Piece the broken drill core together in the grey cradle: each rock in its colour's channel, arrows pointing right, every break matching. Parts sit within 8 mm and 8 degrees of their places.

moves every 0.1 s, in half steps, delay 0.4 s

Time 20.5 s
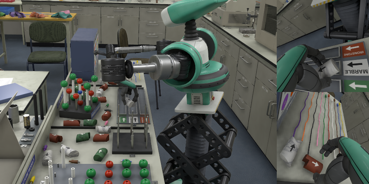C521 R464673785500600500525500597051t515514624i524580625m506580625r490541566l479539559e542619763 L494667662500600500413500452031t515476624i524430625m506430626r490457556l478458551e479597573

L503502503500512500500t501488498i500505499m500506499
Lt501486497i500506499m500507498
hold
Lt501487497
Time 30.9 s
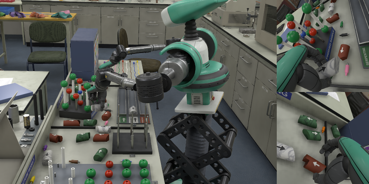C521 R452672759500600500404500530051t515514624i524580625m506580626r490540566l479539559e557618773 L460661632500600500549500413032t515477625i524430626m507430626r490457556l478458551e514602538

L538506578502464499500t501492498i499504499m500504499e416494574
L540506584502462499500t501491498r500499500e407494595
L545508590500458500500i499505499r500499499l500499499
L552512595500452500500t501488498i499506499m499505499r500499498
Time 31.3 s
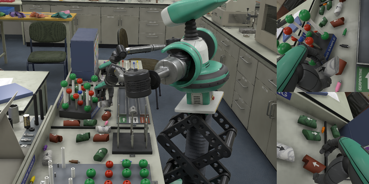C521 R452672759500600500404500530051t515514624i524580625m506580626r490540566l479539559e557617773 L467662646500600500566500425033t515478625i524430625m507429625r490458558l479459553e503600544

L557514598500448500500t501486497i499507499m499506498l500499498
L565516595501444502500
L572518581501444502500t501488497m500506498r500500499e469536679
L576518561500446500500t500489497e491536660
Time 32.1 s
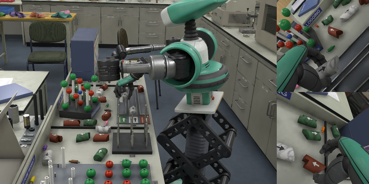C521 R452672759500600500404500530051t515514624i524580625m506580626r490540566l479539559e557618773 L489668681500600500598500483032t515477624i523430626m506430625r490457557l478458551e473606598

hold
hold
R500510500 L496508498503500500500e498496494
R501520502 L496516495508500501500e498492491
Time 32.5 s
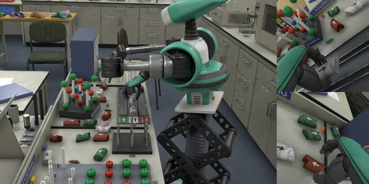C521 R452672759500600500404500530051t515514624i524580625m506580626r490540566l479539559e557617773 L498670684500600500600500504032t515477624i524430626m506430625r490457556l478458551e474608616

R500532500 L497522497e499490496
R500532500t500503500i500497500m500497500 L499520498e501490504
R500532500t500509500i500492500m500491500 L500522500
R502530499t500503500i500499500m500498500 L502522499
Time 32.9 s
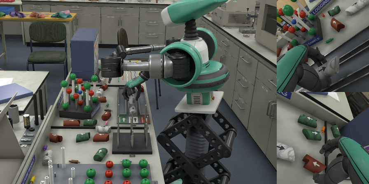C521 R452674759500600500404500530051t515514624i524580625m506580626r490540566l479539559e557618772 L497671683500600501600500505032t515477624i524430626m506430625r490457556l478458551e474608616

R500520500t501513498i499494499m500494498r500500499l500500499 L505522496
R500512500t500502500i500496500m500496500r500500501l500499500 L505518493t501492499i499504499m500503499
R500506500t500503500m500495500l500500501 L505514493t500497500i500501500m500501500
Rt500499500i500501500m500500501r500500501l500500501 L503508495t500501500i500499500m500499500
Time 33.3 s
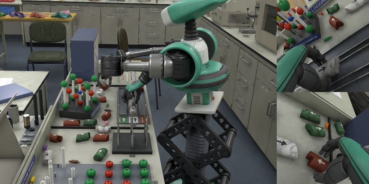C521 R452681760500600500404500530042t515519625i524575625m506575626r490540566l479539559e557620772 L497676683500600504600500505032t515477624i524430626m506430625r490457556l478458551e474606616

Rt501513497i500496499m500496498r500500498l501501499 Lt500501500i500499500m500499500
Rt502525492i499490497m500491496r500500497l501500497 Lt500502500i500498500m500498500
Rt502529491i499486497m500487495 Lt500503500i500497500m500497500
Rm499486495r500500497l501500497 Lt500504500i500496500
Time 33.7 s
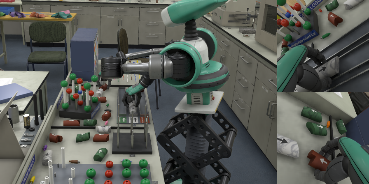C521 R452683760500600500404500530035t515522624i524572625m506572626r490540566l478539559e557621771 L498679682500600504600500505033t515478625i524430626m506430625r490457556l478458551e474609616

Rt502527491i498484496m499485495r500500497 Lm500498500
Rt503526491i498485496l501500498 L500500500i500497500m500499500r500501501l500501501
R500496500t502524493i498487497m500487496r500500497l500500498 Lt500500499i500499500m500499500r500501502l500500503
Rt502522494i499488498m500489497l500500498 Lt500499500r500502506l501502505
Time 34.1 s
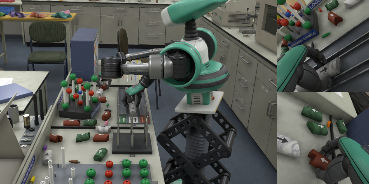C521 R452683760500600500404500530031t515526623i524571625m507571625r490540564l479539557e557621771 L498680682500600504600500505038t515480625i524427626m506427625r490457556l478458551e474609616

Rt502520495i499490498m500490497r500501497l500500498 Lr500501504l500501503
Rt502518495i499491498m500491497r500501497l500501498 Lr500502506l501502505
Rt501515496i499492498m500493498l500501498 Lr500501505
Rt501512497i500494499m500494498r500501498 Ll501501503
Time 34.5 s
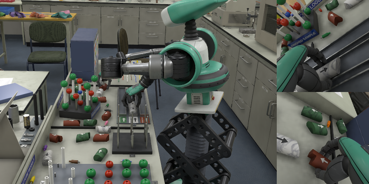C521 R452683760500600500404500530031t515525624i523571625m506571625r490540561l479539555e557621771 L498680682500600504600500505043t515482624i524424626m506425625r490457557l478459552e474609616

R502490499t501511498r500501499l500501499 L502492499l500500502
R502478499 L502480499
R500462500t501512497r500501499l500501499 L500466497t500505500i500496500m500495500
R500450500r499501499 L500454497e497466497
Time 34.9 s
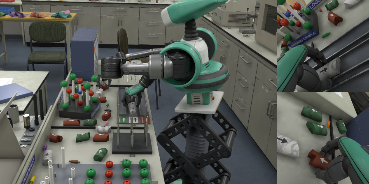C521 R452683760500600500404500530031t515525624i523571625m507571625r490541557l478540552e557621771 L498680682500600504600500505042t515482625i524424626m506425625r490460564l479461558e474609616

R504446499502510499500 L491456484500494500500e497450490
R515454495502526499500 L475468461500482500500r500500501e495454470
R528464492500544500500t502514497i499493498m499493498r500501500 L456482430500466500500e495476439
R543470489500560500500t502515496 L445486402497450500500e497476419
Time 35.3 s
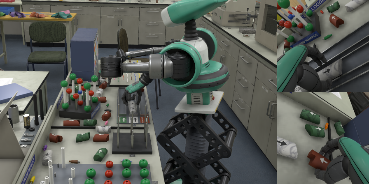C521 R452680759500600500404500530032t515524624i524571625m507571625r490542556l478541551e557620772 L498676682500600504600500505043t515482625i524424626m506424625r490460565l478461559e474608615

R555476487500570500500 L441486385497440500500e503470408
R564486482500572500500t501516496i499492498 L444488379499434498500e511478399
R568496479502572499500t501517495i499491498m500492497 L448492377499432498500e519494392
R567502474502572499500t501518495i499490498m500491497 L448494374497432500500e527502390
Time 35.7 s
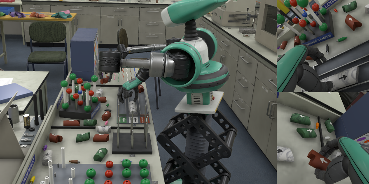C521 R455671759500600500411500545032t515524624i524571625m507571625r490542556l478542551e558617773 L493670674499600504599500517051t515486625i524421626m506420625r490460566l478461560e472600608

R566506470500574497500e476506487 L449498372496430498500e533506393
R565506468499574498500e468488488 L449500372496430498500e544508397
R561506467500572497500e464476489 L451502374499430498500e550508405
R558508469500570497500e464474489 L454506371499428498500e558510411
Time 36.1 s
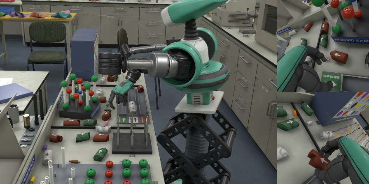C521 R469667755499600501448499586031t516525624i524571625m506571625r490543556l478542551e558618773 L480667647498600503578499562051t515486625i524420626m506420625r490460566l478461560e474596588

R555506472500570497500e466468487 L463510376499430498500e556512424
R552504474499570498500e467452489 L475516382497436500500
R550506476499572498500e470448489 L493520399497448500500
R548504480500574497500e475458489 L505522422499462498500
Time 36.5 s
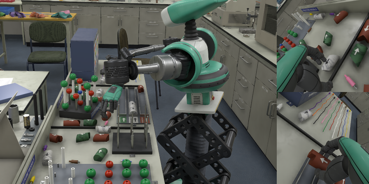C521 R480669749499600500491500600031t516525624i524571625m506571625r490543556l478542551e553616771 L470667625499600501545499589051t515486625i524420626m506420625r490460566l478461560e483597566

R548502483500574497500e486470493 L508516451500478500500
R547502484499574498500e492472496 L506508479498490501500
R545500488499574498500e503466503 L502500496
R545498491499574498500t501517496i499491498m500492498e507460505
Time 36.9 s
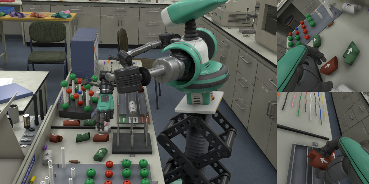C521 R490670744499600500539500592031t516525624i524571625m506571625r490543556l478542551e547608769 L464670601500600501501499600051t515486625i524420626m506420625r490460566l478461560e494600551

R543496492499572498500e511456507
R542496491499568498500e519454510
R536494490497558500500e524472513
R529492491497546500500t501516496i499492498m499493498e524488513
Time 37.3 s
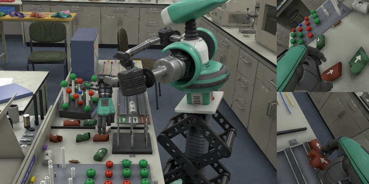C521 R501671740500600501583500555031t516525624i524571625m506571625r490543556l478542551e545602768 L465672595499600500491500600051t515486625i524420626m506420625r490460566l478461560e498601548

R520496493499530498500t501515496
hold
R503498497
hold
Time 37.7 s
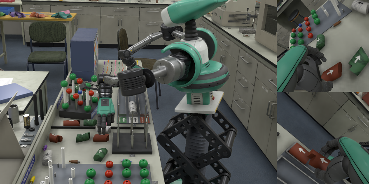C521 R508670738500600501598500519031t515525624i524571625m507571625r490543556l478542551e548594770 L465672595499600500491500600051t515486625i524420626m506420625r490460566l478461560e498601548

hold
hold
hold
R500500500
hold
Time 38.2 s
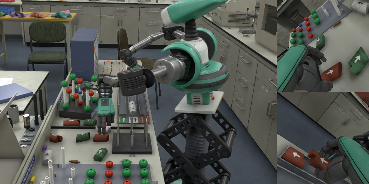C521 R510670737500600500600500505032t515525624i524571625m506571625r490543556l478542551e551594771 L465672595499600500491500600051t515486625i524420626m506420625r490460566l478461560e498601548

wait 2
R502508499 L502510499
R503518497500498500500 L502522499
R502522499 L502530499
R499520498500498500500 L500534500t500497500i500503500m500503500
R497520500 L500532500t500491500i500509500m500508500
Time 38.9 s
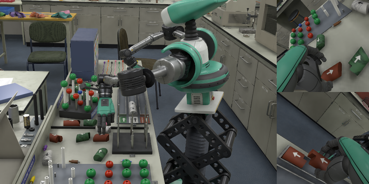C521 R510670737500600500600500506032t515525624i524571625m506571625r490543556l478542551e551594771 L465672595499600500491500600051t515486625i524420626m506420625r490460566l478461560e498601548

R498522501 L502528499t500496500i500502500m500501500
R498520504 L502520499t501487498i499506499m500506499r500500498l501500498
R498520507t501512498i499494499m500495499 L500514500t500498500i500505500m500504500r499500500l501500500
R498514507t500504500i500498500m500498500 Lt500497500i500506500r499500500
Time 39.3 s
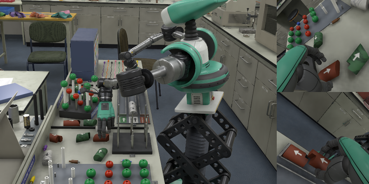C521 R511674737501600500600499506032t515525624i524571625m506571625r490543556l478542551e550596771 L465677595499600500491500600051t515486625i524420626m506420625r490460566l478461560e497602549

R500508506t500499500i500501500m500501500 Lt500502500i500501500m500499500r500500501l500500501
R500502503t500499500i500501500m500501500 Lt501487497i499505498m500504498r500500499l500500499
Rt500499500i500502500m500502500 Lt502476493i499509497m499509496r500500497l500500497
Rt500498500i500502500m500502500 Lt503470491i499513497m499513496r500500497
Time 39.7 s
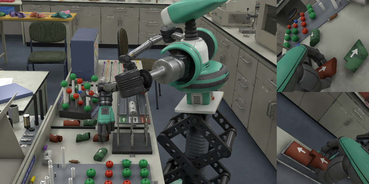C521 R510679738501600500600499507032t515525624i523571625m506571625r490543556l478542551e549598770 L465683595499600500491500600034t515477624i523428626m506427625r490460565l479461559e496603550

Rt500497500i500503500m500503500 Lt503472491i499514496r500500497
Ri500501500 Lt503472491i498516496m500514496r500500497l501499498
Rt500497500r500499504l500499503 Lt502474491l501499498
R500498500 L500496500t502477493i498513497m500512497r500500497l501499498
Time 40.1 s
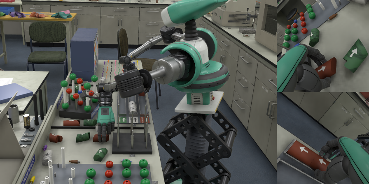C521 R510680739501600500600499507035t515523625i523572625m506572626r490543556l478542551e548598770 L465683595499600500491500600033t515476624i523429625m506428624r490460566l479461559e496603550

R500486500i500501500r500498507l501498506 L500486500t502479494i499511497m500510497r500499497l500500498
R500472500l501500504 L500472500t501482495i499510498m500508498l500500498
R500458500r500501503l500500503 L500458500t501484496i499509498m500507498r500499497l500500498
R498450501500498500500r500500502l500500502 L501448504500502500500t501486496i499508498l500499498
